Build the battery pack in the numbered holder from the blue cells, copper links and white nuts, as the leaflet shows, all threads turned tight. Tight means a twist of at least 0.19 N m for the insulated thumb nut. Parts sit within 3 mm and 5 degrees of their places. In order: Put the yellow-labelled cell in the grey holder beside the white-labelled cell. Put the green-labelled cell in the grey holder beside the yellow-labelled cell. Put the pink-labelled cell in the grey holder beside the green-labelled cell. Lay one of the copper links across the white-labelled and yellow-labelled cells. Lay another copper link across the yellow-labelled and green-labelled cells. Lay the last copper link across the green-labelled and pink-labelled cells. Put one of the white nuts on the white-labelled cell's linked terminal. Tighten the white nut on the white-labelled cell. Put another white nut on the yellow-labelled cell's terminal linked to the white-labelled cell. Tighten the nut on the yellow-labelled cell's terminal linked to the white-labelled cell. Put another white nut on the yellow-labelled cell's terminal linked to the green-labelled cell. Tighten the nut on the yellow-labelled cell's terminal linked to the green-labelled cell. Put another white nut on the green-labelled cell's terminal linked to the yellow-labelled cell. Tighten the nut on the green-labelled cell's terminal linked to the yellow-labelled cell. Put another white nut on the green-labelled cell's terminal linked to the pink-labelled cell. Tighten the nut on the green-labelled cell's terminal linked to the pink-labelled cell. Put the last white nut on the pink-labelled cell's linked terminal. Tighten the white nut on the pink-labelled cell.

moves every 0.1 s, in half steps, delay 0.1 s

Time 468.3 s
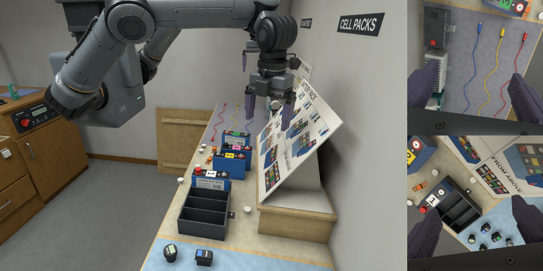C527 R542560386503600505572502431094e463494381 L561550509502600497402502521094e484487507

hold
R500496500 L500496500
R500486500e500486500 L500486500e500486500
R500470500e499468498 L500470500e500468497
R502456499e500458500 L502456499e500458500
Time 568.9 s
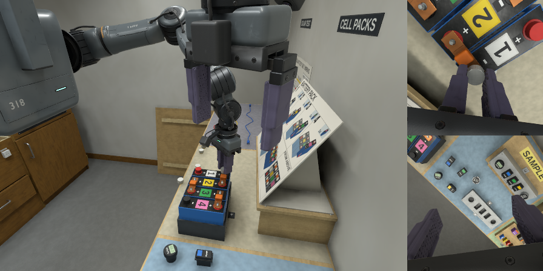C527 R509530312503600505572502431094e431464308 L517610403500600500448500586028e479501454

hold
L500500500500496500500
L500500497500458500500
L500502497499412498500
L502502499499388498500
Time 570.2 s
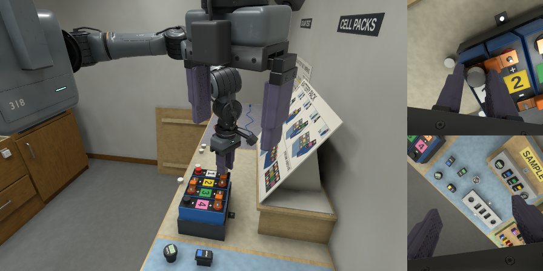C527 R509530312503600505572502431094e431464308 L517610402500600500435500424031e480514460

L498502501500380500500e499496498
L502498499500382500500e499494496
L498500501501382502500e500500497
L500498500500382500500e499500498
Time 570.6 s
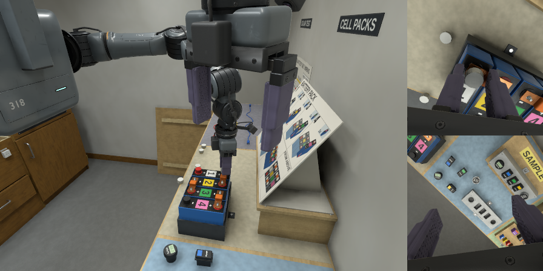C527 R509530312503600505572502431094e431464308 L517611402500600500530500405031e480514460

L500500500500382500500e499502498
L498500501500382500500e499500498
L500498500500380500500e499498498
L500500500500382500500e500496500
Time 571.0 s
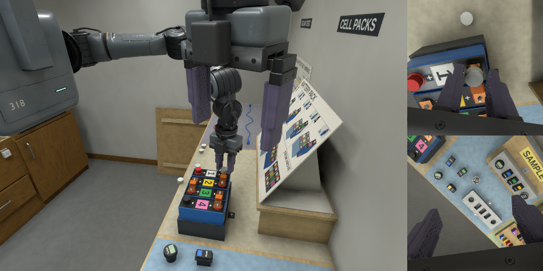C527 R509530312503600505572502431094e431464308 L517610402500600500589500454031e480514460

L498502501500382500500e500504503
L502498499500380500500e501500502
L500500500500382500500e500502500
L502500499500382500500e499498496
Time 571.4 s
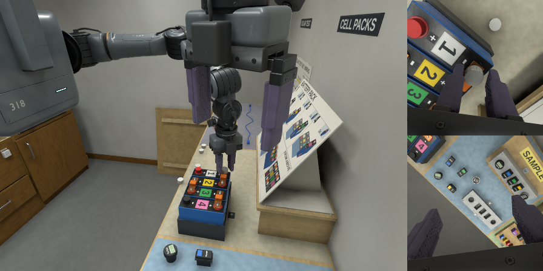C527 R509530312503600505572502431094e431465308 L517610402500600500591500541031e480514460

L498502501500382500486
L502498499500382500500e501518504
L500500500498388501500
L499500498500462500500
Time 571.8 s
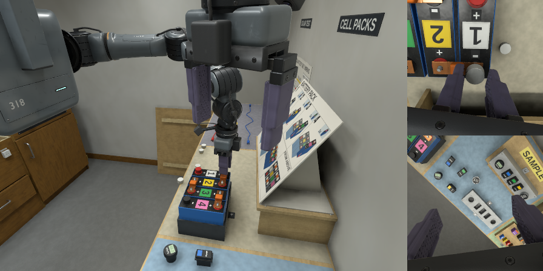C527 R509530312503600505572502431094e431464308 L517610402500600500525500597031e480516460

L498500501500556500500e500478497
L499500498500606500500e499454486
L500502500500618500500
L498502501500618500493
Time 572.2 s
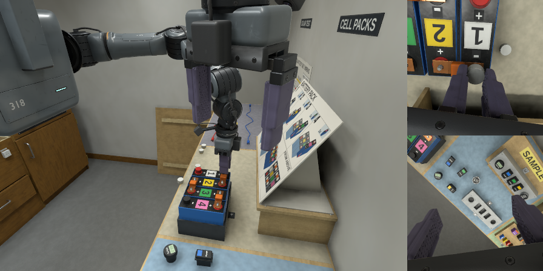C527 R509530312503600505572502431094e431465308 L517610402500600500543500590022e480513459

L500502503502618499500
L501502502502618499500
L502502503500618500500
L502502503500618500500e496468483
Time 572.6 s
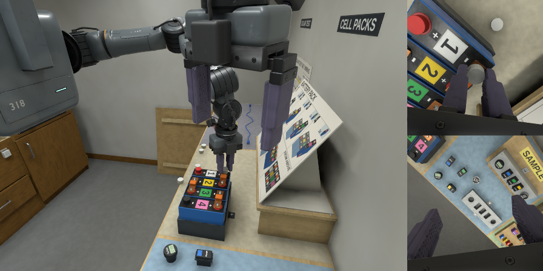C527 R509530312503600505572502431094e431465308 L517610402500600500597500522022e480508457

L502502503502618499500
L504502502500620497500e497482490
L505502503499618498500e499496498
L505502503499618498500e500500500
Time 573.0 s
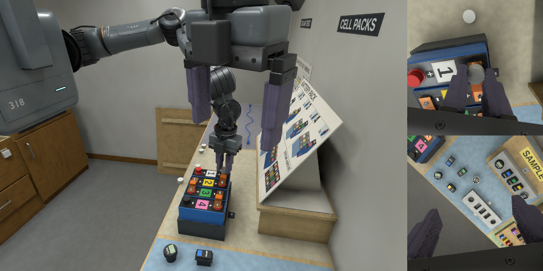C527 R509530312503600505572502431094e431465308 L517610402499600500571500429022e479502454

L507502502500618497500e501504502
L507502502500618497500e500500500
L507502499500618497500e500502500
L507502499499618498500e500502503
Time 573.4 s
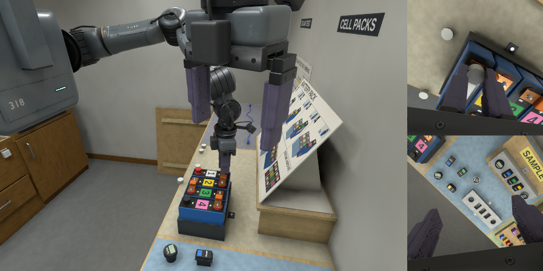C527 R509530312503600505572502431094e431464308 L516610402499600500500500400022e479502454

L507502499499618498500e501504504
L506502498498618497500e500498500
L506502498498618497500e500498503
L505502496499618498500e500502500
